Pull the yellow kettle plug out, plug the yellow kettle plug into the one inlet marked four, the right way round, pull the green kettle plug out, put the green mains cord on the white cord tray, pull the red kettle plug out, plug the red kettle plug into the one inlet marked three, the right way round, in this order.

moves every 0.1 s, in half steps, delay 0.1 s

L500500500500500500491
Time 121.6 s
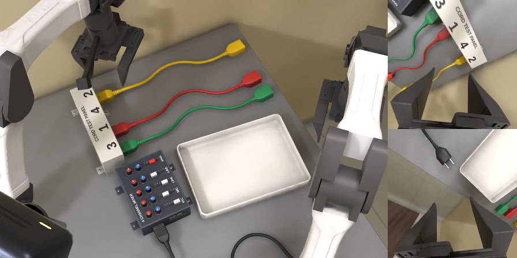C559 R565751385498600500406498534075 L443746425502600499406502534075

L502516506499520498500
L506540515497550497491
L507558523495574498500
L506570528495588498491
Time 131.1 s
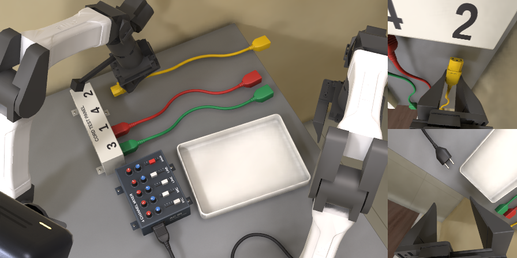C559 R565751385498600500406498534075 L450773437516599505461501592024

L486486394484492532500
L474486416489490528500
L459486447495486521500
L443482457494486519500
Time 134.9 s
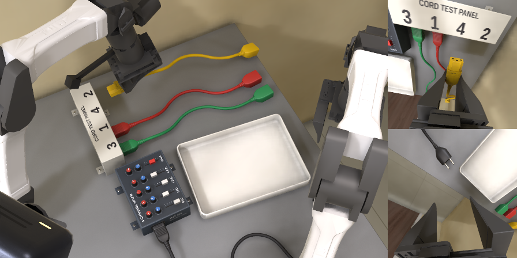C559 R565751385498600500406498534075 L452755424510599500458504591024

L501596508499498513500
L500594506501498513500
L498590505501498513500
L496580501502500510500
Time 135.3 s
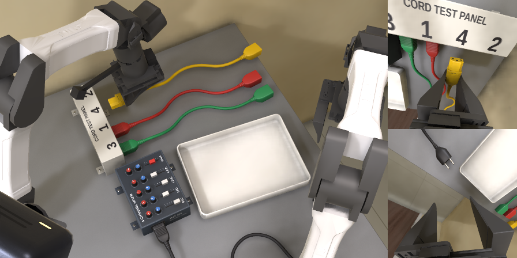C559 R565751385498600500406498534075 L451767423504600497458505590024

L490546508506500504500
L485514516512502498500
L485496516
L486490514
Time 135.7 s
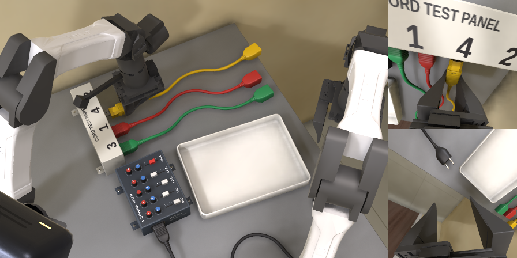C559 R565751385498600500406498534075 L449773423502600496457504590024

hold
hold
hold
L492486514
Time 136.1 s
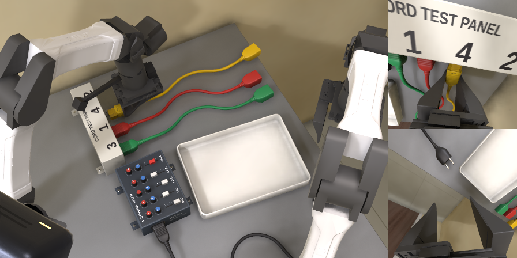C559 R565751385498600500406498534075 L449773423503600497458504591024

hold
L487484511508500499500
L480482510508498499500
L477482507
L471482502506498500500
L461484493500498506500
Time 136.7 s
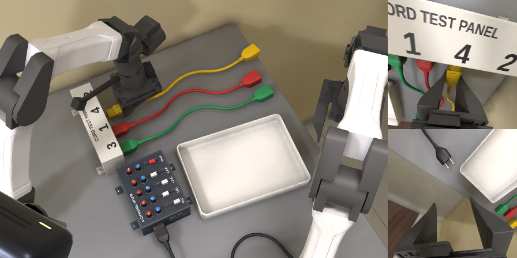C559 R565751385498600500406498534075 L447773422502600497457504590024

L451486484496498512500
L450486481495498515500
hold
hold
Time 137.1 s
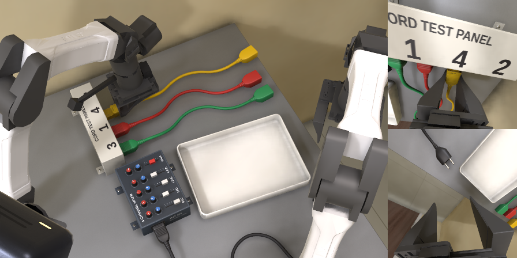C559 R565751385498600500406498534075 L446773422502600497456504590024

L486500492496500512500
L515508501495502510500
L525512503497502510500
L526510505498502507500
L509498512507502502500
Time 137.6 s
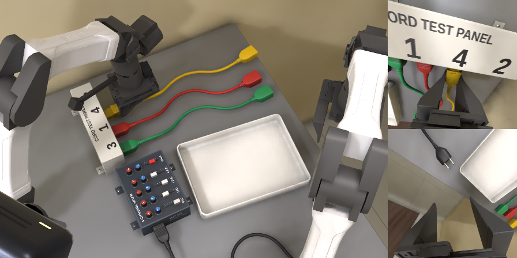C559 R564751385498600500406498534075 L448774422501600496457504590024

L494482517513502495500
L495478515512500491500
L500478506507502489500
L504480505507502489500
